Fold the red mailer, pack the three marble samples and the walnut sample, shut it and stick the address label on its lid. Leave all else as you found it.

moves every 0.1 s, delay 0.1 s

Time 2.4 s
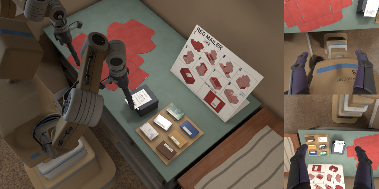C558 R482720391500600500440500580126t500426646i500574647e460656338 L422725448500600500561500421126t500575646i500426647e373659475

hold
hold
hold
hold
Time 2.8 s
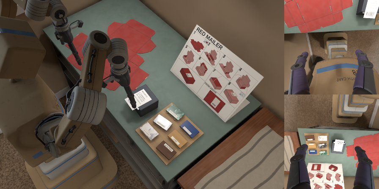C558 R482720392500600500439500579126t500426646i500574647e463656340 L422725448500600500561500421126t500575646i500426647e374659475

hold
hold
hold
R501516519502485495500t500509500i500491500e508504506 L498508514497479503500t500491500i500510500e496502510
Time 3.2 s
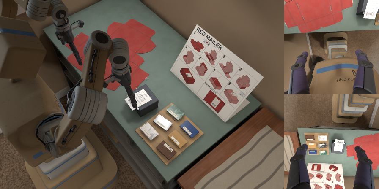C558 R483720392500600500439500579126t500426646i500574647e463656340 L423725448500600500561500421126t500575646i500426647e374659475

R504533540505471490500t500512500i500488500e517510513 L498517529494458505500t500488500i500512500e491504520
R505539550506465489500t500511500i500489500 L498520536493451506500t500489500i500511500e491508527
R504539550507464489500t500508499i500490499 L497519535493450507500t500492500i500510500e493513531
R504538547508465489500t500506500i500489500e521518522 L497518532493451506500t500493500i500511500e493517533
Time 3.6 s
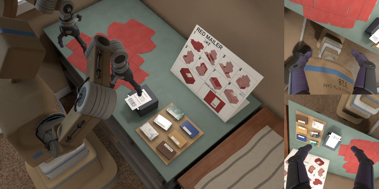C558 R485734408511599508413506548108t500438646i500562647e468659346 L422732460494599490595502469108t500562646i500438647e371661483

R504538546508465489500t500506500i500489500 L497519531493451506500t500494500i500511500e492521535
R504538546508465488500t500506500i500488500 L497519532494451507500t500494500i500511500e491521532
R505538546508465488500t500507500i500489500 L497519533494452509500t500494500i500511500e490520528
R506538546508465489500t500507500i500489500 L497520533493452510500t500493500i500511500e491523528
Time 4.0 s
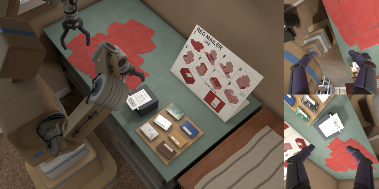C558 R488751430519595525402520499086t500445646i500548647e476667357 L422741474497597475590514541087t500555646i500451647e367669498

R506538546508464488500t500508500i500488500 L497520532493452510500t500492500i500511500e491526527
R506538547507461485500t500508500i500488500 L497520533492451511500t500492500i500512500e490527525
R506534546507459481500t500508500i500494500e515537526 L497520534491452512500t500492500i500510500
R506525540507460475500t500508500i500495500e516537519 L497520534491453514500t500492500i500505500e492522516
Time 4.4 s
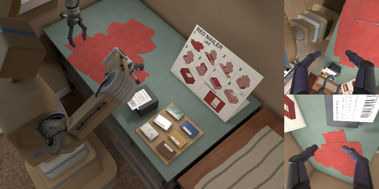C558 R491768451517589543422539450064t500455646i500535647e481678369 L421750489504593463536533587064t500545646i500464647e362680510

R504516532506462471500t500509500i500496500e514533512 L497521533490453514500t500492500i500504500e493520513
R502510526505463469500t500501500i500498500e507523511 L497520532490453514500t500497500
R501508525505464467500t500508499i500484497e505522511 L497520533490454515500t500492499i500515497
R500509526504466466500t500505500i500499500e507528510 L497520532489455515500t500495500i500501500
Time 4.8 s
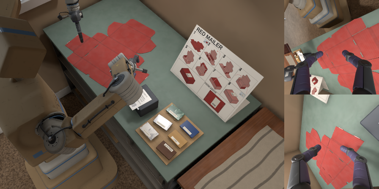C558 R493775465522577560483564425053t500462646i500531647e486691376 L420760504514588455464547580052t500537646i500469647e357690517

R500513527504466465500e508534510 L498520532488454515500t500495500i500498500
R500513528504466465500t500502500e508537508 L498519531487455515500t500498500
R500513528503466465500e508541506 L498519531485456516500
R500514529503466465500t500501500e505541508 L497519531483455516500
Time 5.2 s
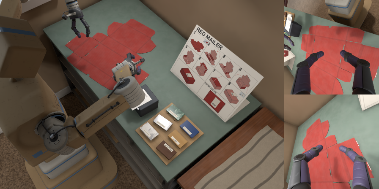C558 R493780478523562575553556437045t500468646i500530647e489703380 L420769519526583451413543526045t500532646i500470647e355700521

R500514529503468466500e501540508 L497519531483455516500e504520503
R499511522503474473500e497531508 L497520531483455516500e505521502
R499506514503482482500 L498519530483456516500e509521502
R500502506502491491500 L497518529483457515500e508520502
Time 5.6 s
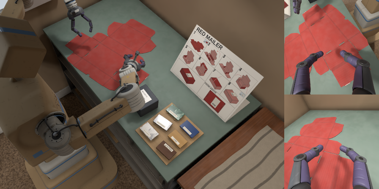C558 R493786490515552584591525469045t500469646i500530647e489717383 L419778534540578451412517456045t500532646i500470647e356710523

L497518528483457515500e511521500
L498513521487467511500e511516499
R500498498 L499508513492478508500e510510498
L500503505496489504500e507505499
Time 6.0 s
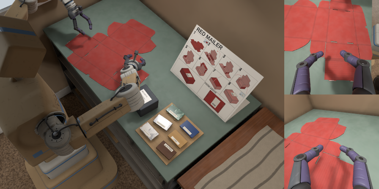C558 R493787491513550585594521474045t500469646i500530647e489719384 L419786545550576458448487415045t500531646i500470647e359717523

L500500500
hold
L499498497501500500500
hold
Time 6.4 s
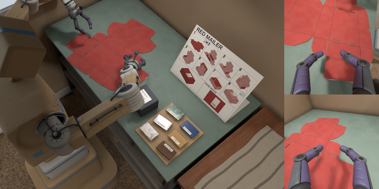C558 R493786491513550585594521474045t500469646i500530647e489719384 L419787547550576459454484413045t500532646i500470647e360718523

hold
L500498497
hold
R500498498
R500497497
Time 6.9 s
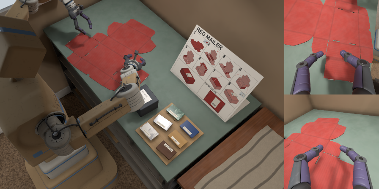C558 R493786491513550585594521474045t500469646i500530647e489719384 L419786547550577460454484413045t500532646i500470647e360718523

hold
hold
hold
R497521501 L498520498
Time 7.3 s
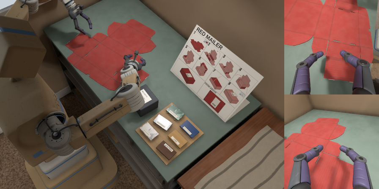C558 R493786491513550585594521473045t500469646i500530647e489718383 L419786547550577460454484413045t500532646i500470647e360718523

R496540502 L498539498
R497534501 L499532497
R497519499 L499517496
R497509498 L499508496
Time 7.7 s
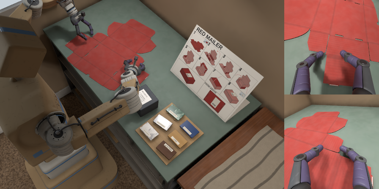C558 R492800492513551585594521474045t500469646i500530647e486729386 L419800547550577459454484413045t500531646i500470647e362726523

R497506498 L499506496
hold
hold
R500502499 L499502496
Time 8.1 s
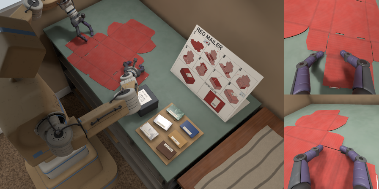C558 R491801492513550586594521474045t500469646i500530647e486731387 L419801546551576460454485413045t500531646i500470646e362728523

R500504499 L499504496
R499503498500500500500
Ri500502500
Li500498502
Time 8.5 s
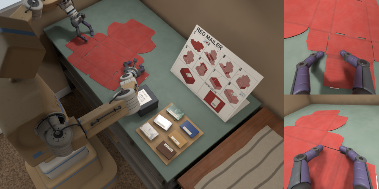C558 R492802492514549586594520473044t500469646i500529646e485731387 L419801547551576460454486413044t500531646i500471645e362728522

Ri500503501
Ri500503501 Li500497502
R497501498 L498502494i500496502
R495500497i500503501 L498501492
R490500490497501501500 L496501487498500500500i500496503
R484500481495502502500 L494502482497500498500
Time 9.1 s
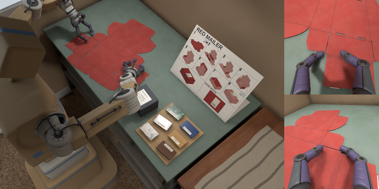C558 R490801491514550586594520473046t500469646i500532647e486730387 L419801546551576461454486412046t500531646i500469646e359728523

R477500471493503503500e510490489 L490502478495500497500
R472500464490504503500e510489488 L487503474494500496500
R470501462489504503500i500499500 L486504473493500496500i500505500
R468501461489504503500 L485504474493500496500i500507500
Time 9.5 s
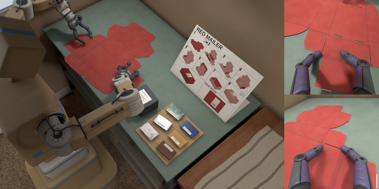C558 R482801481517558580592519467047t500469646i500533647e489726383 L416801540556571458453486413052t500531646i500463648e346731525

R469501462489504503500i500498500 L486504474493500495500i500508499
R468501461488504504500 L486504473493500495500i500509499
R468501461488505504500 L486504472493499496500i500508499
R471501462489504504500 L489503472493499496500i500507499
